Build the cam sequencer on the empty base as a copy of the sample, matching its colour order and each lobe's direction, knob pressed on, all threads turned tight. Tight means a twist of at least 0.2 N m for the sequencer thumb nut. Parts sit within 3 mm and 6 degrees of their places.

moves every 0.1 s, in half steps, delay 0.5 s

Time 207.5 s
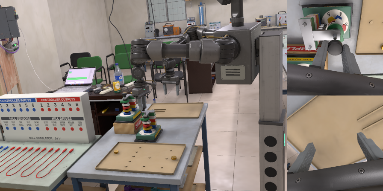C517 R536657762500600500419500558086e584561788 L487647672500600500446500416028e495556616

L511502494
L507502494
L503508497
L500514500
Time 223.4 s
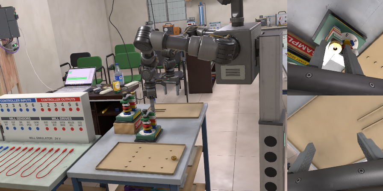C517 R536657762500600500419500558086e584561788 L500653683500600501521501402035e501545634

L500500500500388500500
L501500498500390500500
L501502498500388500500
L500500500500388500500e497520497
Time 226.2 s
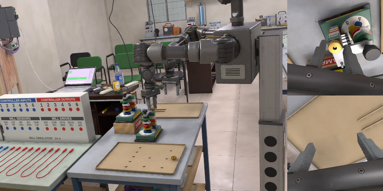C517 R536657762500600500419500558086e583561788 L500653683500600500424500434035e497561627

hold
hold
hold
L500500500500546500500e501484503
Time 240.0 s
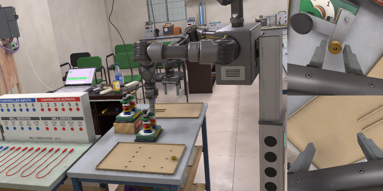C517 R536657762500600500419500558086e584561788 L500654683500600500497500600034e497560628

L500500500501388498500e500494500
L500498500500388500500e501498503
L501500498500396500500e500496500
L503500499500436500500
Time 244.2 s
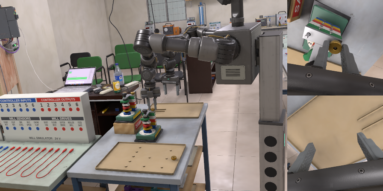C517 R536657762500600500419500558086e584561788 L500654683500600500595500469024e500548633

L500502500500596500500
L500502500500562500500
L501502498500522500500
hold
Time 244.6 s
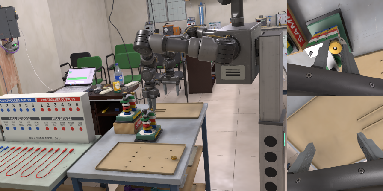C517 R536657762500600500419500558086e584561788 L500654683500600500546500411024e500548633

hold
L500500500
hold
hold
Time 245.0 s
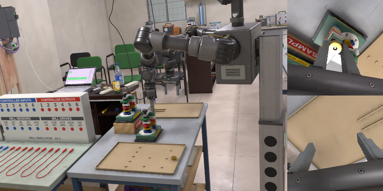C517 R536657762500600500419500558086e584561788 L500654683500600500501500400024e501545635

hold
L500500500500500500510
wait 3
L500500500500482500500
L500500500500440500500
L501500498500404500500
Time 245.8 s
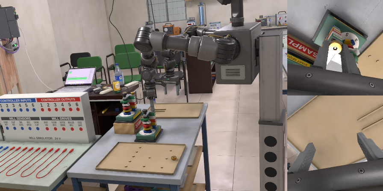C517 R536657762500600500419500558086e584561788 L500654683500600500501500400034e501545635

L501500498500390500500
L500500500500390500500
L500500500500390500500
L500500500500390500500e495516491
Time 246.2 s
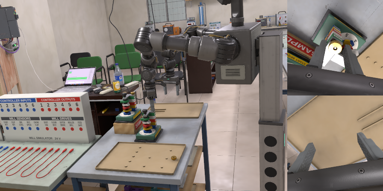C517 R536657762500600500419500558086e584561788 L500654683500600500521500402034e501546634

L500500500500390500500
L500500500499388502500
L500500500500388500500
L502500501500388500500
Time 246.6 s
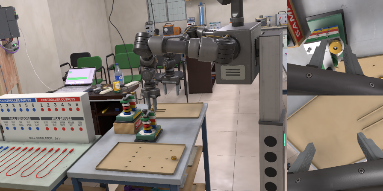C517 R536657762500600500419500558086e584561788 L500654683500600500580500441034e499551632

L500500500500388500500
L500502500500390500500
L500500500500388500500e498514495
L503500499500388500500e500496500
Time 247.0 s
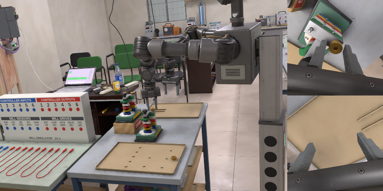C517 R536657762500600500419500558086e584561788 L500654683500600500596500529034e498556629

L502498501500390500500
L502500501500388500500e501494503
L500500500500390500500
L500498500500388500500e500502500
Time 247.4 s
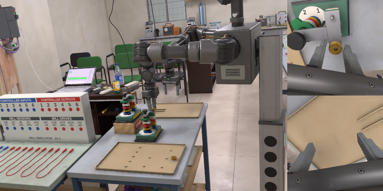C517 R536657762500600500419500558086e584561788 L500654683500600500543500590034e497561627

L499500497498390499500e502496505
L500500500500388500500
L502500501500388500500e501498503
L500500500500388500500e501496503
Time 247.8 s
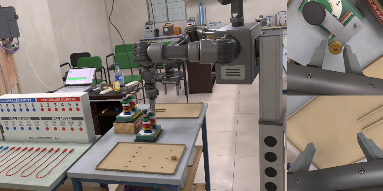C517 R536658762500600500419500558086e584561788 L500654683500600501472499596034e497560627

L500498500500390500500e501496503
L501502498501388498500e499498497
L500500500500388500500
L501500498500406500500
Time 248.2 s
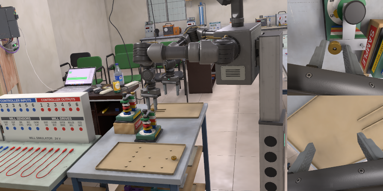C517 R536657762500600500419500558086e584561788 L500654683500600500406500534034e497561628

L500500500500450500500
hold
hold
L502500501500500500474
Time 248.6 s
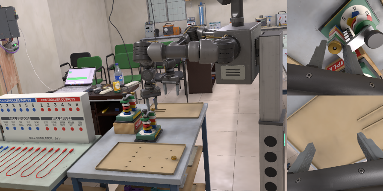C517 R536657762500600500419500558086e584561788 L500654683500600500412500453034e497561628

hold
hold
hold
hold
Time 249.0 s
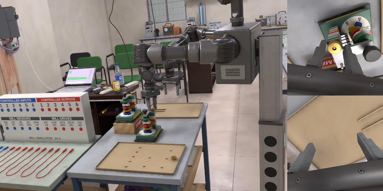C517 R536657762500600500419500558086e584561788 L500654683500600500424500435034e497562627

hold
hold
hold
L499500497500542500500
L499500497500584500500e501478503
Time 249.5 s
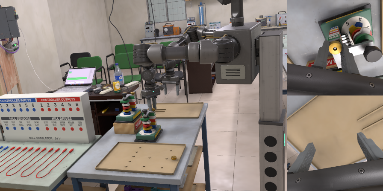C517 R536657762500600500419500558086e584561788 L500654683500600500424500435024e497562627

L499500497500600500500
L499500497500602500500
L499500497500600500500
L499500497500602500500e505476509
L499500497500602500500
L498500499499602502500
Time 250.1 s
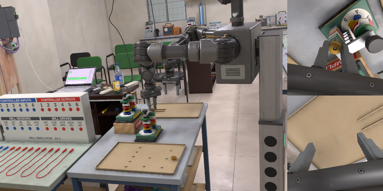C517 R536657762500600500419500558086e584561788 L500654683500600500405500469024e497561628

L500500500499600502500
L500500500500602500500e508472512
L500500500500602500500
L500500500500602500500
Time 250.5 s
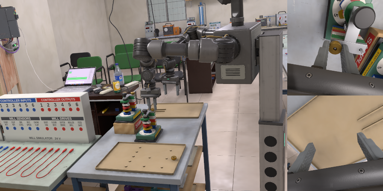C517 R536658762500600500419500558086e584561788 L500655683500600500414500552023e498555630

L501500498500602500500
L501500498502600501500e500498500
L501500498502602501500
L501500498500600500500e498502495
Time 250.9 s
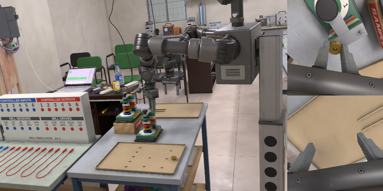C517 R536657762500600500419500558086e584561788 L500655683500600500473500596023e499550632

L501500498500602500500
L501498498500600500500e498504495
L499500497500600500500
L499500497500598500500e499500497
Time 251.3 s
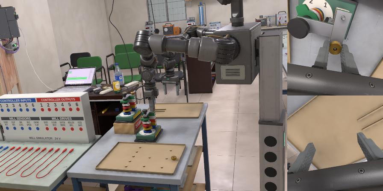C517 R536657762500600500419500558086e584561788 L500655683500600500546500589023e500548633

L499500497500584500500e497506497
L499498497500568500500
L499498497500560500500
L499500497500558500500e499502497
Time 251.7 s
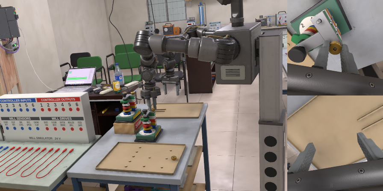C517 R536658762500600500419500558086e584561788 L500655683500600500594500533023e500549633

L499500497500560500500
L499498497500558500500
L499500497500558500500
L499498497500556500500e499502497
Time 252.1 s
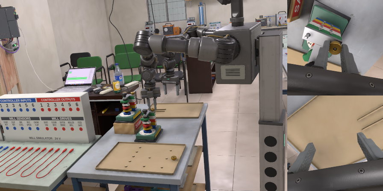C517 R536658762500600500419500558086e584561788 L500655683500600500598500478023e500548633

L499500497500544500500e495512491
L499498497500530500500
L501500498500492500500e501498503
hold
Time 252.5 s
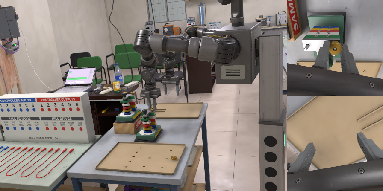C517 R536657762500600500419500558086e584561788 L500655683500600500579500439023e500548634

hold
hold
hold
L501500498500512500500
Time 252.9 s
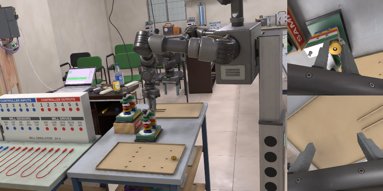C517 R536657762500600500419500558086e584561788 L500655683500600500567500426023e500549633

L501500498500524500500
L501500498500520500500
L501500498500510500500
hold
hold
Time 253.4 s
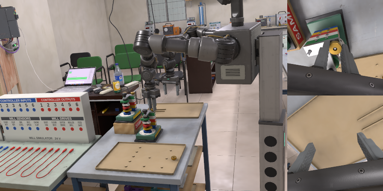C517 R536658762500600500419500558086e584561788 L500655683500600500570500428023e500549633

L501500498500504500513
hold
hold
hold
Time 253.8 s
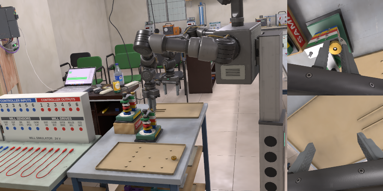C517 R536658762500600500419500558086e584561788 L500655683500600500562500421023e500548633

L500482500500498500500
L502452496500496500500
L506446476500482500500
L514466447500460500500
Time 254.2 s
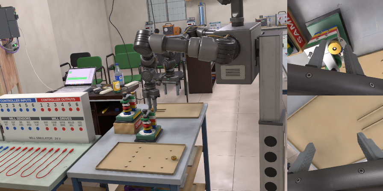C517 R536657762500600500419500558086e584561788 L500655683500600500561500421036e500548633

L519498425500444500500
L517518416500436500500
L518530418501436498500e487520434
L519532421498436499500e488528436
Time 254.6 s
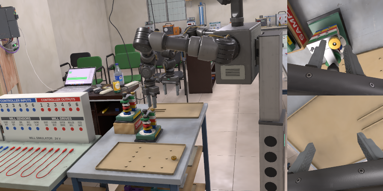C517 R536658762500600500419500558086e584561788 L501647681500600500566500424036e500543629

L522532420498438499500e489538425
L520532419500438500500e493540425
L521534417500436500500e496548418
L519532417500436500500e503550418
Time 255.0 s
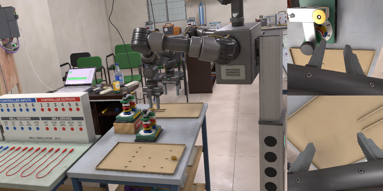C517 R536657762500600500419500558086e584561788 L504650664500600501592500461036e497545614

L519534417500436500503
L521534417500436500500
L522534420500436500500e518542418
L519532421500438500500e526546411
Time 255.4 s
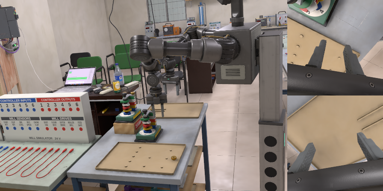C517 R536657762500600500419500558086e584561788 L508657647500600500600500507036e495554597

L518534418500438500500
L519536417498436499500
L520536419500436500500
L520534419500436500500e552534409
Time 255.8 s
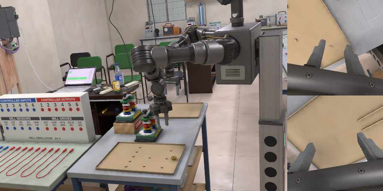C517 R536657762500600500419500558086e584561788 L513664629500600500585500553039e497563579

L521532422500440500500
L518530429500446500500
L514524443500456500500
L509516460500468500500
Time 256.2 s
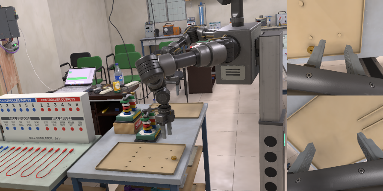C517 R536657762500600500419500558086e584561788 L516672611500600500551500586039e505570560

L506510476500480500500
hold
hold
hold
